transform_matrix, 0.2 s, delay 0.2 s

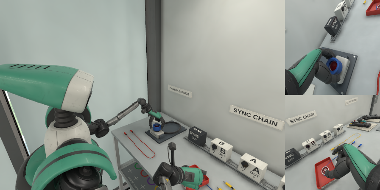R 486 -155 134, 55 53 -64, 70 -71 1, 42, tips 15 8 124, 15 85 126, 7 44 74, -10 40 66, -22 39 59. L 572 312 80, -1 0 -100, -87 50 1, 61, tips 16 -8 124, 24 -84 126, 6 -84 126, -10 -43 56, -22 -42 51. Base. Camera 66 -549 714, 40 85 -36, 90 -44 -4
right matrix: 0.454 0.700 0.552 0.486 0.451 -0.715 0.534 -0.155 0.768 0.007 -0.640 0.134; gripper: 0.042; thumb: 0.015 0.008 0.124; index: 0.015 0.085 0.126; middle: 0.007 0.044 0.074; ring: -0.010 0.040 0.066; little: -0.022 0.039 0.059
left matrix: -0.501 -0.865 -0.009 0.572 -0.865 0.501 -0.003 0.312 0.008 0.006 -1.000 0.080; gripper: 0.061; thumb: 0.016 -0.008 0.124; index: 0.024 -0.084 0.126; middle: 0.006 -0.084 0.126; ring: -0.010 -0.043 0.056; little: -0.022 -0.042 0.051
base: 0.000 0.000 0.000

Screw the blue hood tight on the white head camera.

right matrix: 0.454 0.699 0.552 0.486 0.451 -0.715 0.534 -0.155 0.768 0.007 -0.640 0.134; index: 0.015 0.086 0.126; little: -0.021 0.039 0.059
left matrix: 0.320 -0.947 -0.001 0.575 -0.947 -0.320 -0.011 0.311 0.010 0.005 -1.000 0.081; gripper: 0.062; index: 0.024 -0.085 0.126; ring: -0.010 -0.041 0.060; little: -0.022 -0.041 0.054
